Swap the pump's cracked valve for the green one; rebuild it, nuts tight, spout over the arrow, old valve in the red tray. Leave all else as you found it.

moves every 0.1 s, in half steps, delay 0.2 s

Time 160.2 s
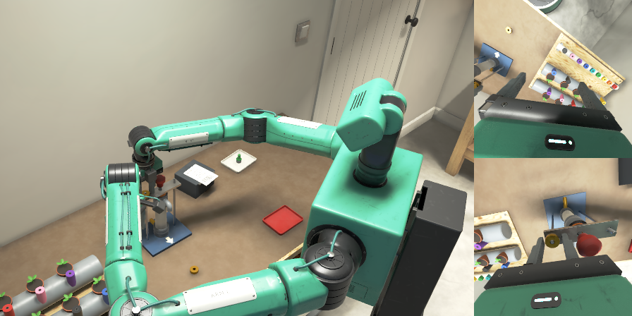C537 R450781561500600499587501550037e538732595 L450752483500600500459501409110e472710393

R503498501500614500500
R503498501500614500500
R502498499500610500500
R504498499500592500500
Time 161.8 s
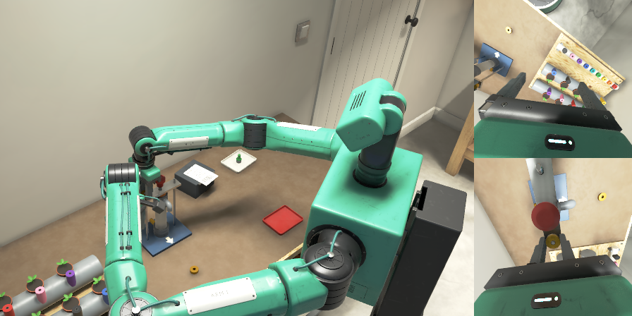C537 R450781561499600499576500435028e538736594 L450752483500600500459501409110e472710393

R504498500500386500500
R504498500500384500500
R506498500500384500500
R506498500500384500500
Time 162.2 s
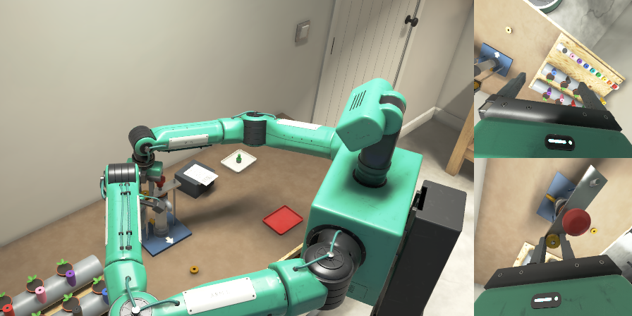C537 R450781561499600499599501510028e538733595 L450752483500600500459500409110e472710393

R506498500500384500500
R506498500500386500500
R506498500500384500500
R507498501500384500500
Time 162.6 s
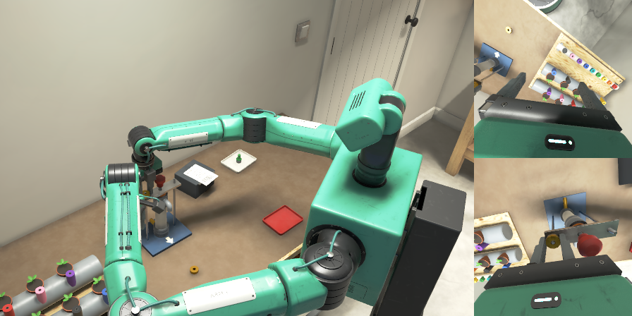C537 R450780561499600499551501586028e538730596 L450752483500600500459501409110e473710393

R507498501500386500500
R507498501500384500500
R507498501500384500500e499500496
R508498503500386500500
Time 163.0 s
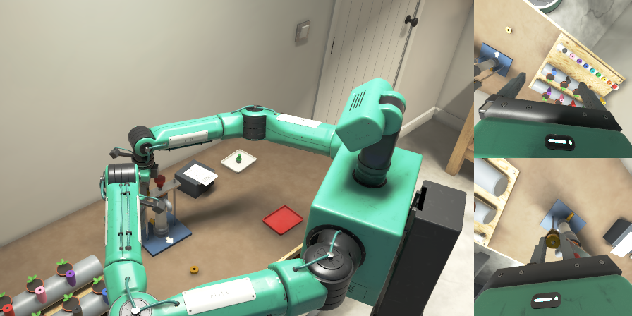C537 R450780561499600499470500595028e538728596 L450752483500600500459501409110e473710393

R508498503500386500500
R508498503500384500500
R508498503500384500500
R506498504500386500500
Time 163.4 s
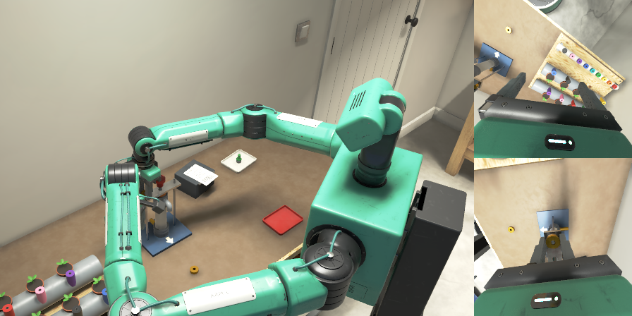C537 R450780561499600499414500551028e538727597 L450752483500600500459501409110e473710393

R506498504500384500500
R506498504500384500500
R506498504500386500500
R504498505500386500500
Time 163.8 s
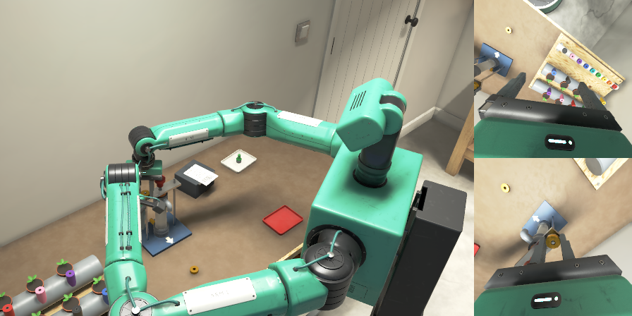C537 R450780561499600499404499471028e538725597 L450752483500600500459501409110e472710393

R504498505500388500500
R504498505500406500500
R504498505500428500500
R504498505500460500500
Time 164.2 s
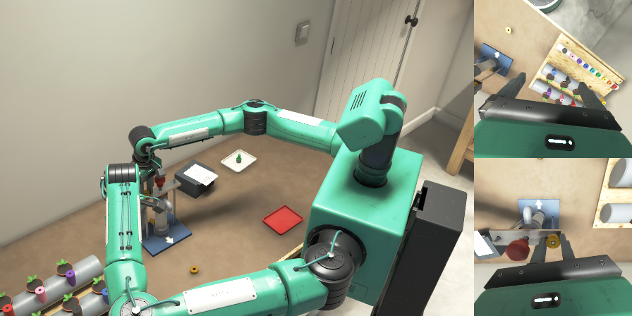C537 R450780561499600499452499412028e538723597 L450752483500600500459501409110e472710393

R504498505500484500500
hold
hold
R503498503500500500510
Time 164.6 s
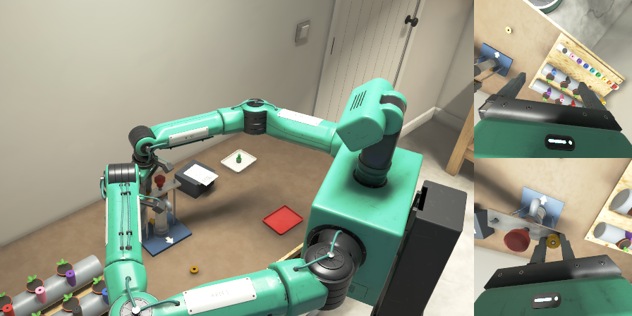C537 R450780561499600499469499405028e538723597 L450752483500600500459501409110e472710393

R503498503500500500509
hold
hold
R503498501500508500500
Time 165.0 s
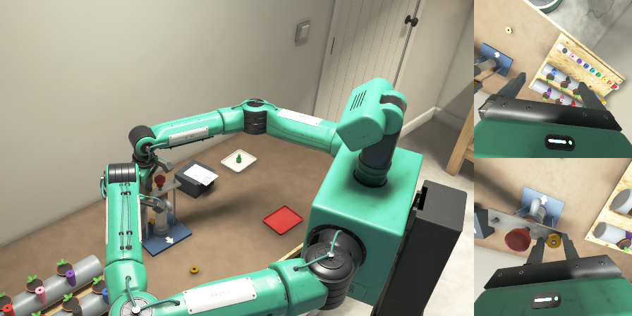C537 R450780561500600499469499405037e538723597 L450752483500600500459500409110e472710394

R503498501500546500500
R504498500500588500500
R504498500500610500500
R503498501500616500500
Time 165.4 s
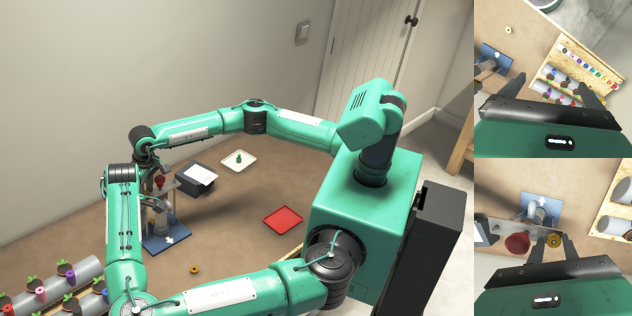C537 R450780561500600499440499420037e538723597 L450752483500600500459501409110e472710393

R503498501501614502500e498514494
R503498501501614502500
R504498500500614500500
R504498500500614500500
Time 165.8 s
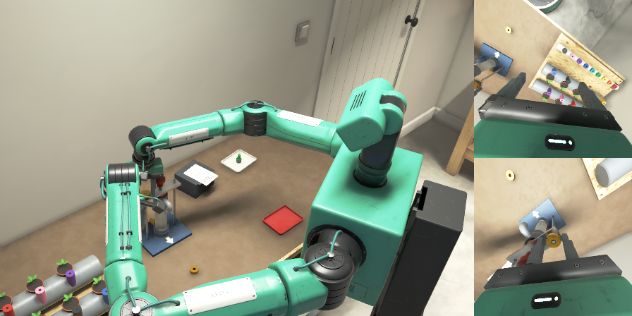C537 R450780561499600499400499501037e538725597 L450752483500600500459501409110e472710393

R504498500500614500500
R503498501500614500500
R503498501500614500500
R502498499500614500500
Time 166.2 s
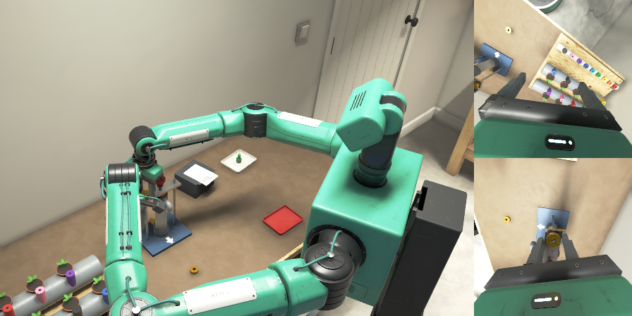C537 R450780561500600499434500575037e538727597 L450752483500600500459501409110e472710393

R503498501500614500500
R503498501500614500500
R504498500500614500500
R504498500500614500500
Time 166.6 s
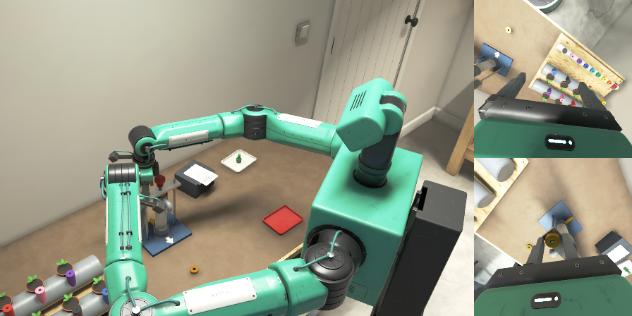C537 R450780561500600499511501599037e538728596 L450752483500600500459501409110e472710393

R504498500500614500500e499518492
R503498501500614500500
R502498499500614500500
R503498501502614499500
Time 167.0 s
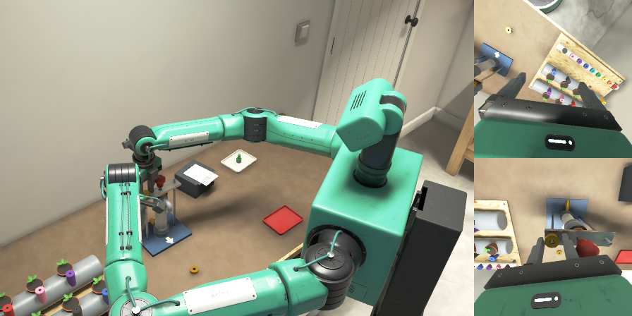C537 R451780561500600499574501567037e538731596 L450752483500600500459501409110e472710393

R504498500502614499500
R503498501500614500500
R503498501500614500500
R504498500500612500500
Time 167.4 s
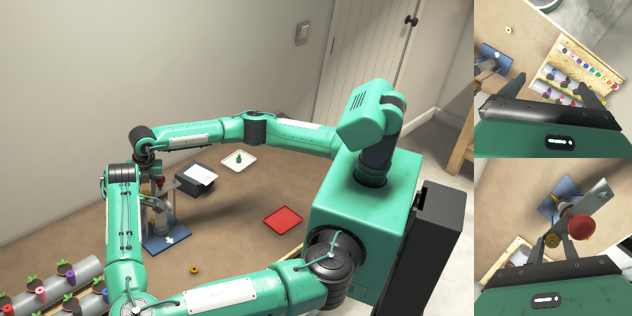C537 R450780561500600499598500480037e538733595 L450752483500600500459501409110e472710393

R504498499500594500500
R504498499500570500500
R503498501500540500500
hold
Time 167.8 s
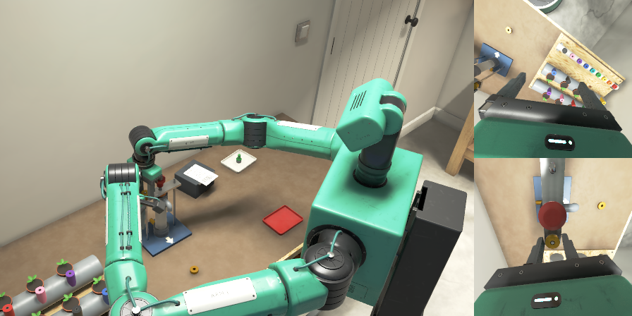C537 R450780561500600499571499430037e538736594 L450752483500600500459501409110e472710393

hold
R503498501500500500463
hold
hold
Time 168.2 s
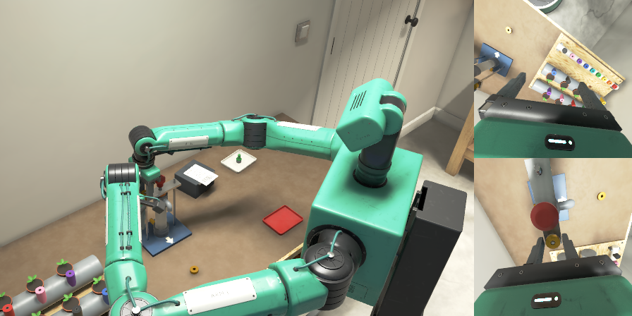C537 R450780561500600499566499425029e538736594 L450752483500600500459501409110e472710393

hold
R504498500501492502500
R504498500501452502500
R504498500500412500500
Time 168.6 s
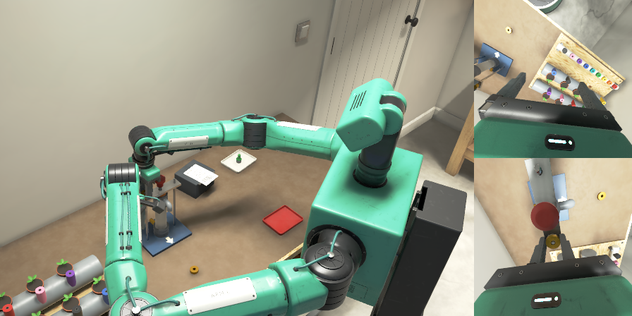C537 R450780561499600499568500426028e538736594 L450752483500600500459501409110e472710393

R504498500500390500500
R504498500500384500500
R504498500500384500500
R506498500500384500500
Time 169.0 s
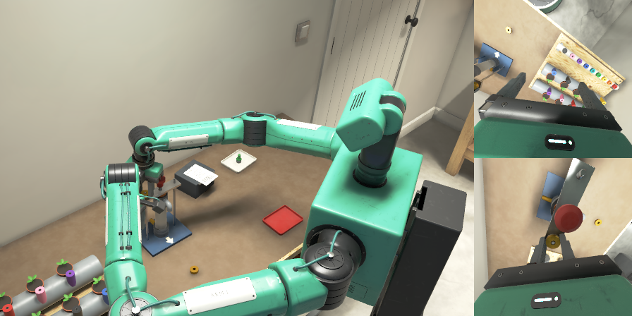C537 R450780561499600499600501500028e538733595 L450752483500600500459501409110e472710393

R506498500500384500500
R506498500500384500500
R506498500500384500500e496498495
R506498500500384500500
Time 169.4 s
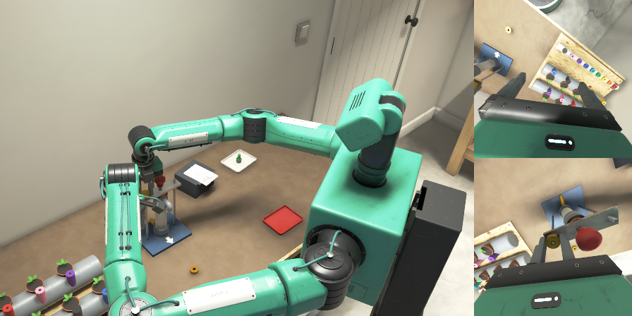C537 R450780561499600499568501574028e538730596 L450752483500600500459501409110e473710393

R507498501500384500500
R507498501500386500500
R507498501500386500500
R508498503500384500500
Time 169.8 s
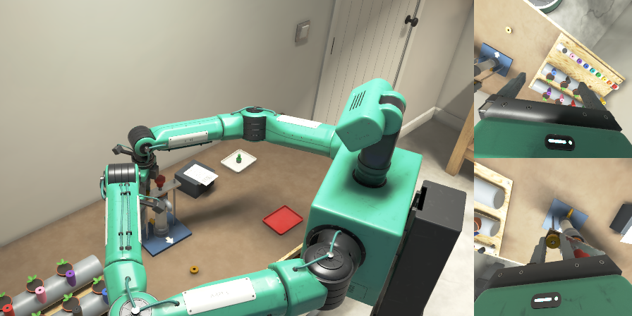C537 R450780561499600500501500600028e538729596 L450752483500600500459501409110e473710393

R508498503500384500500
R508498503499384498500
R508498503499386498500
R508498503500386500500
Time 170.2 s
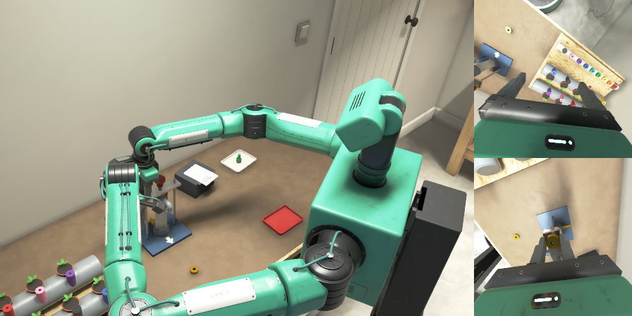C537 R450780561499600499420500560028e538727597 L450752483500600500459501409110e473710393

R506498504500384500500
R507498506500384500500
R507498506500384500500
R507498506502384499500
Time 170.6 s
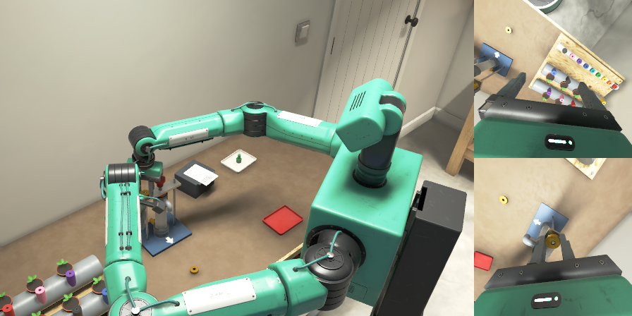C537 R450780561499600499402499481028e538725597 L450752483500600500459501409110e472710393

R504498505502386499500
R504498505500390500500
R504498505500406500500
R504498505502428499500
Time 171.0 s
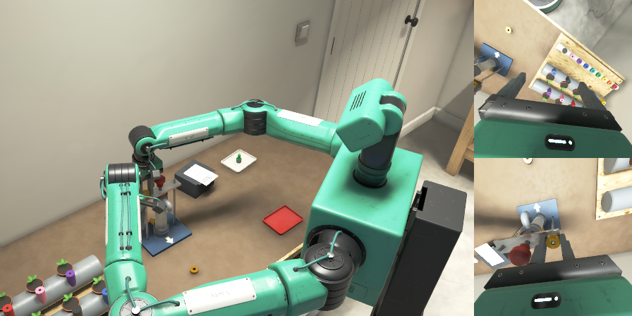C537 R450780561499600499446498416028e538723597 L451752483500600500459501409110e472710394

R504498505500460500500
R504498505500484500500
hold
hold
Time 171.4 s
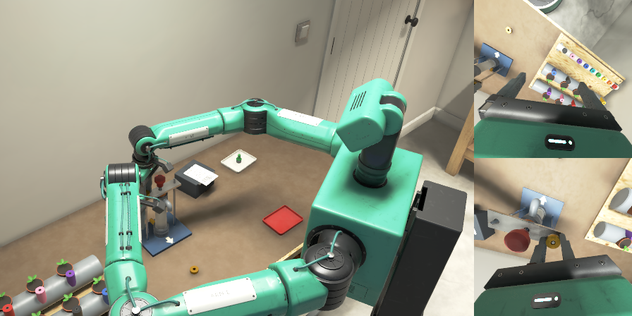C537 R450780561499600499469498405028e538723597 L450752483500600500459501409110e472710394

R504498505502500499510
R503498503502500499509
R503498501500508500500
R503498501501546502500
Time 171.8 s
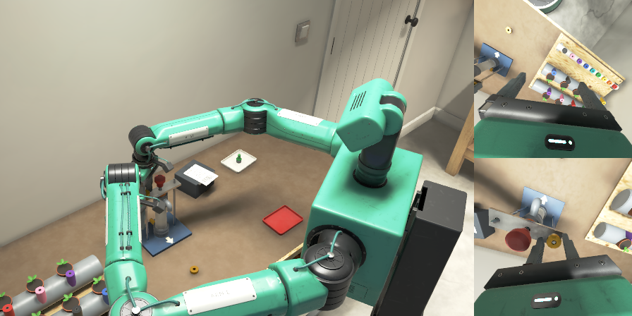C537 R450780561500600499469499405038e537723597 L450752483500600500459500409110e472710394

R504498500501588502500
R504498499500610500500
R503498501498614501500e497518493
R503498501498614501500
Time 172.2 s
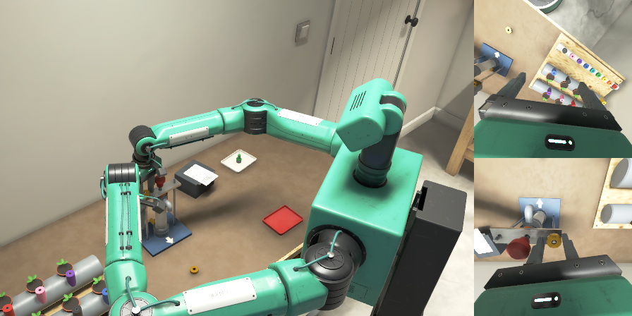C537 R450780561500600499419499442037e538723597 L450752483500600500459501409110e472710393

R504498500500616500500
R504498500500614500500
R503498501500614500500
R503498501500614500500
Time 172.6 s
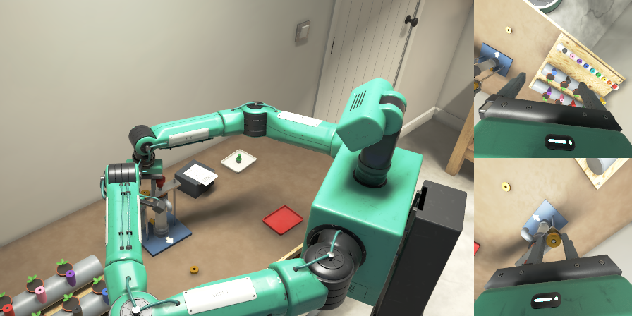C537 R450780561499600499401500511037e538726597 L450752483500600500459501409110e472710393

R502498499500614500500
R504498499500614500500
R504498500500614500500
R503498501500614500500
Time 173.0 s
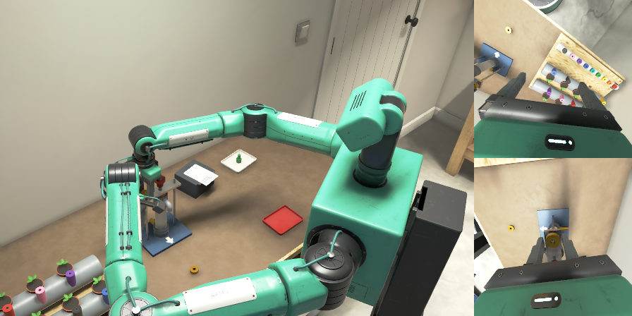C537 R450780561500600499450501587037e538727596 L450752483500600500459501409110e472710393

R503498501500614500500
R503498501500614500500
R504498500500614500500
R504498500500614500500
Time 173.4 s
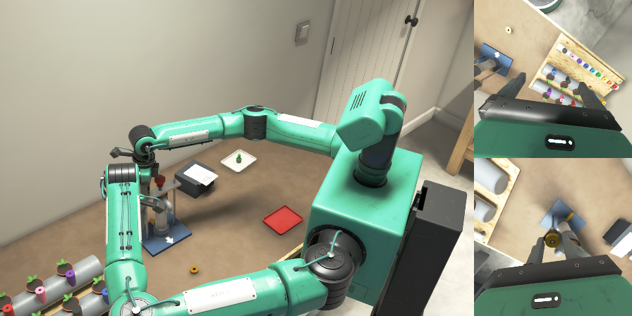C537 R450780561499600499521501598037e538729596 L450752483500600500459501409110e472710393

R503498501502616499500
R503498501502614499500
R503498501500612500500
R503498501500614500500e497520488
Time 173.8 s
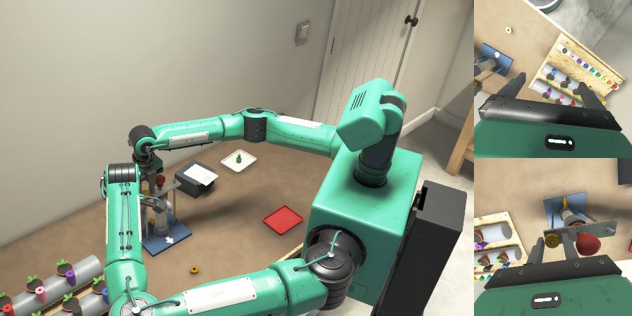C537 R450780561500600499591501541037e538731595 L450752483500600500459501409110e472710393

R504498500500616500500
R504498500500616500500
R503498501500610500500
R504500499500592500500
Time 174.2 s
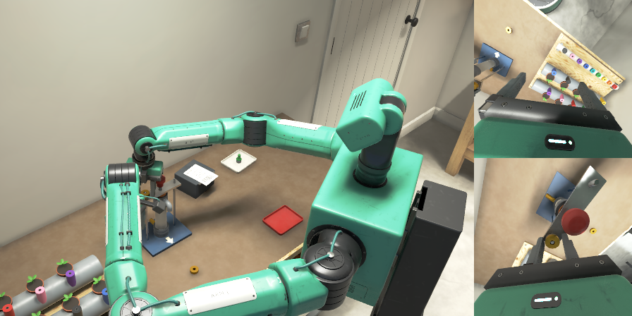C537 R450780561499600499595500469037e538734595 L450752483500600500459501409110e472710393

R504498499500570500500
R503496501500540500500
R503498501
hold
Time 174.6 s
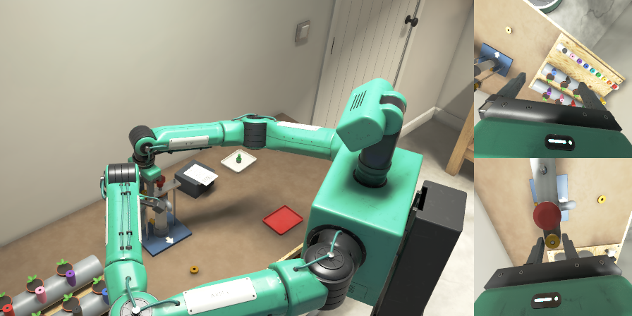C537 R450780561500600499567500426037e538736594 L450752483500600500459501409110e472710393

R504498500500500500463
hold
R503498501
hold
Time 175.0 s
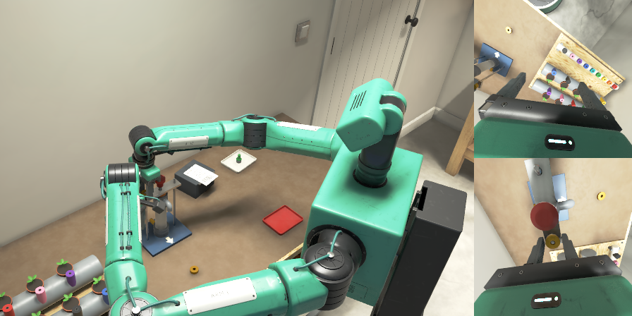C537 R450780561500600499566499425028e538736594 L450752483500600500459501409110e472710393

R504498500501492502500
R504498500500452500500
R504498500500410500500
R504498500500390500500
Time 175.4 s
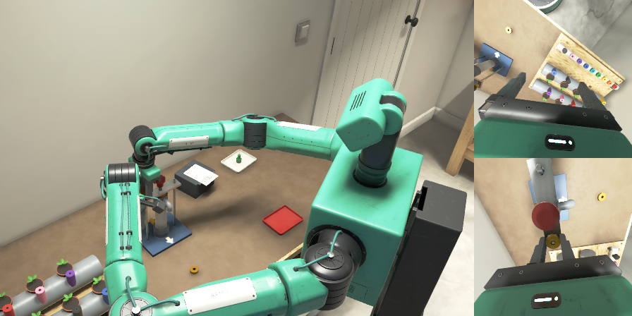C537 R450780561499600499576500435028e538736594 L450752483500600500459501409110e472710393

R504498500500388500500
R504498500500386500500
R506496500500386500500
R506496500500386500500
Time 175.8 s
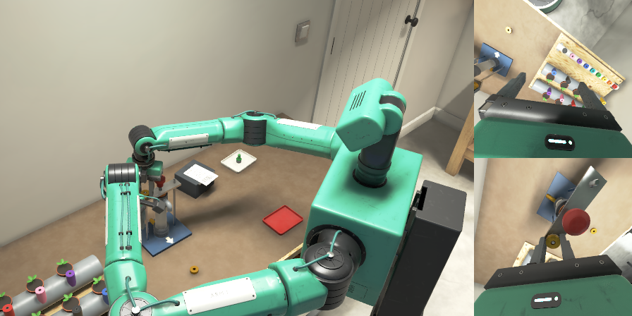C537 R450780561499600499598501520028e538732595 L450752483500600500459501409110e472710393

R506496500500384500500
R506496500500384500500
R507496501500386500500
R507496501500386500500
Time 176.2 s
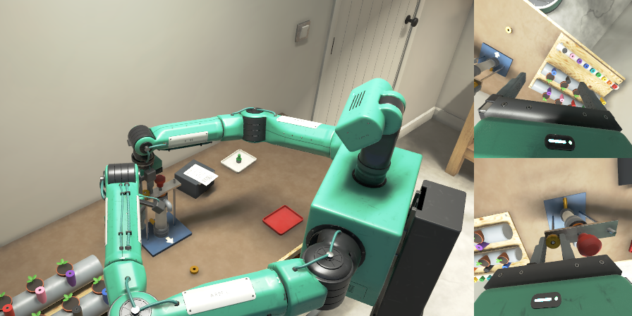C537 R450780561499600499559501580028e538730596 L450752483500600500459501409110e473710393

R507496501500386500500
R507496501500384500500
R508496503500384500500
R508496503500386500500
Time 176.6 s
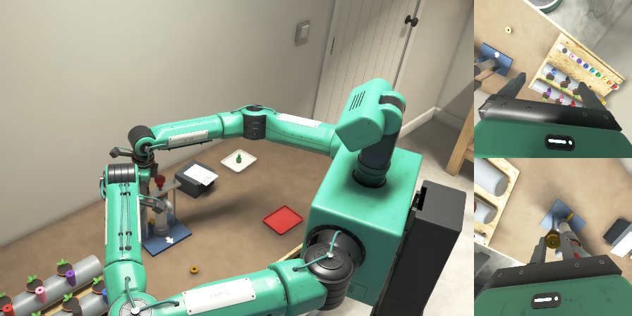C537 R450780561499600499480500598028e538727596 L450752483500600500459501409110e473710393

R508496503500386500500
R508496503500386500500
R509496505500384500500
R507496506500384500500
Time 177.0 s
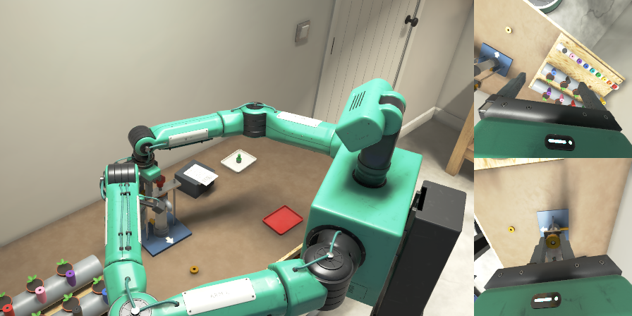C537 R450780561499600499409499542028e538725597 L450752483500600500459501409110e473710393

R507496506500386500500
R507496506502388499500
R505494507502386499500e498500494
R504494505500384500500
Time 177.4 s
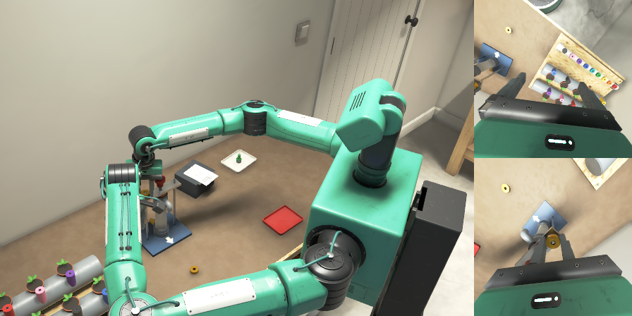C537 R450780561499600499404499471028e538724597 L450752483500600500459501409110e472710393

R504498505500388500500
R504498505502406499500
R504498505502430499500
R504498505500462500500
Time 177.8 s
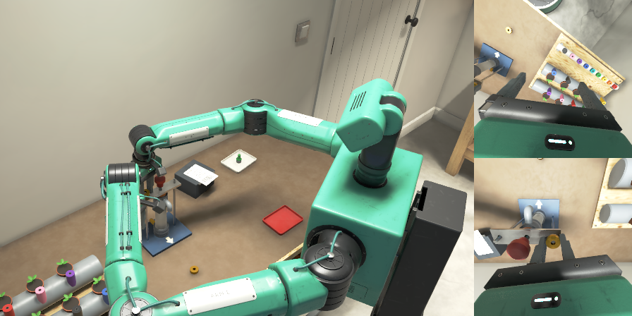C537 R450780561499600499453499412028e538723597 L450752483500600500459501409110e472710394

R503498503500486500500
hold
hold
R503478503
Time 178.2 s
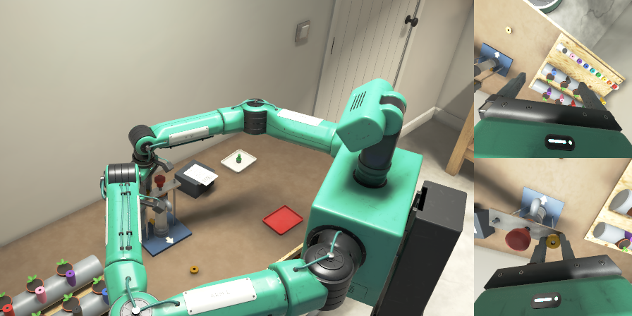C537 R450780561500600499469499405028e538723597 L450752483500600500459501409110e472710394

R506462500
R518468486500502500500
R535488469500504500500
R551512449500506500500
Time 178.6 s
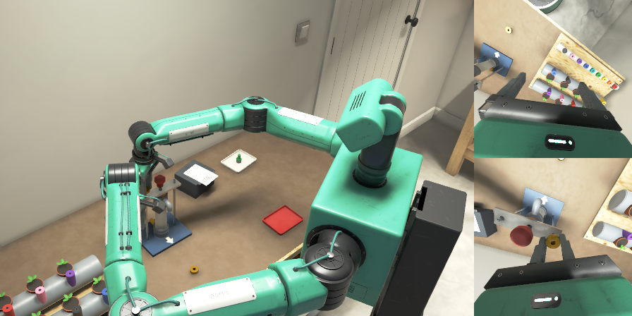C537 R452775560500600499468499405028e538721598 L450752483500600500459501409110e472710394

R561530437500508500500
R550552432498508501500
R535572436498508501500
R515588446500508500500
